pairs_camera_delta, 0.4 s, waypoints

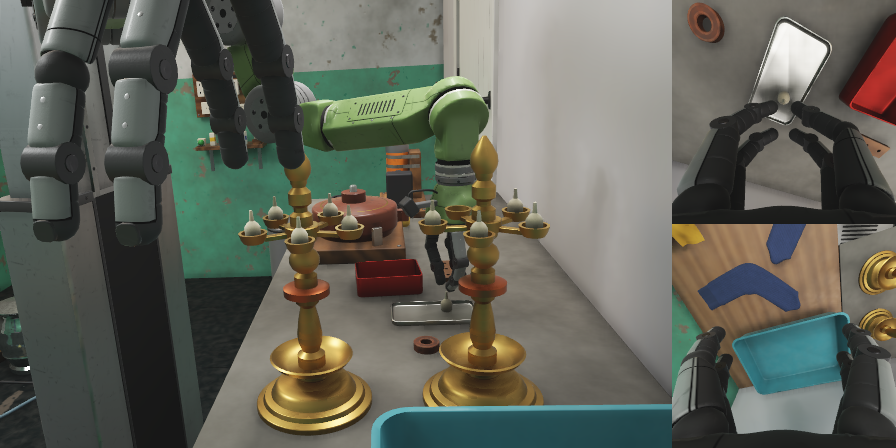R -67 -26 292, 6 96 27, 31 -27 91, 126, tips 18 -74 147, 18 74 147, -18 74 147, -18 -74 147. L 184 81 924, 6 96 27, -34 -23 91, 14, tips 18 15 147, 18 -15 147, -18 -14 147, -18 14 147. Base. Camera 391, -6 -96 -27

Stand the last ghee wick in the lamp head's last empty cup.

R: position x=+0 y=+0 z=+0 | L: position x=+2 y=+17 z=+4 rotation rx=+0.0 ry=+0.1 rz=+0.0 grip=+1 thumb thumb_x=+0 thumb_y=+1 thumb_z=+0 index index_x=+0 index_y=+0 index_z=+0 middle middle_x=+0 middle_y=+0 middle_z=+0 ring ring_x=+0 ring_y=+0 ring_z=+0 | base forward=+0 left=+0 turn_left=+0.0
